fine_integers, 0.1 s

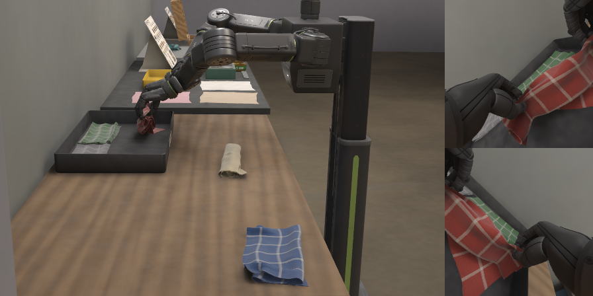R 612 -110 89, 32 0 -95, 95 2 31, 0, tips 13 36 102, 18 50 105, 3 48 105, -11 45 103, -23 45 91. L 610 55 89, 31 1 -95, -95 1 -31, 1, tips 14 -35 103, 18 -50 105, 4 -49 105, -11 -45 103, -23 -46 92. Base. Camera 413 2135 570, -3 -96 -27, -100 3 1
61202,-10982,8920,20226,20703,3267,10,1279,3613,10235,1767,4950,10499,300,4814,10462,-1099,4496,10296,-2258,4525,9146,61037,5463,8925,-20355,20569,-3220,146,1439,-3535,10251,1841,-5023,10535,368,-4859,10479,-1065,-4522,10265,-2321,-4594,9212,0,0,0

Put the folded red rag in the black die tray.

62912,-10969,7373,20152,20607,3394,0,1486,4995,9620,1700,3852,10082,333,4359,10262,-1082,4391,10259,-2263,4519,9146,62793,5488,7299,-20231,20530,-3380,0,1488,-4893,9660,1740,-3909,10097,392,-4432,10263,-1043,-4375,10203,-2315,-4636,9213,4,-2,0
